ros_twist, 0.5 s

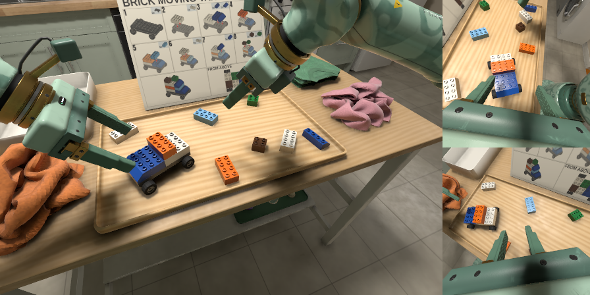R 561 -187 152, 46 37 -81, 62 -78 -1, 37. L 526 36 125, 0 -62 -78, -100 1 0, 86. Base. Head -21 45. Camera 225 -29 379, 66 -25 -71, -35 -94 0

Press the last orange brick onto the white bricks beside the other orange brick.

right_twist: {linear: {x: -0.003, y: -0.127, z: -0.005}, angular: {x: 0.02, y: -0.04, z: 0.20}}
right_gripper: {position: 0.037}
left_twist: {linear: {x: -0.050, y: -0.241, z: -0.071}, angular: {x: -0.02, y: 0.01, z: -0.01}}
left_gripper: {position: 0.086}
cmd_vel: {linear: {x: 0.000, y: 0.000}, angular: {z: 0.000}}
head: {pan: 0.00, tilt: 0.00}
